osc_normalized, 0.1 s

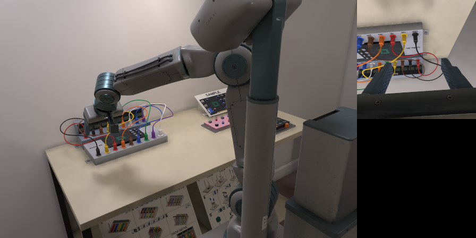R 506 268 176, 64 0 -77, -1 100 0, 80. Base. Camera -393 517 570, 78 -49 -39, -55 -84 -5

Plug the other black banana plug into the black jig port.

done
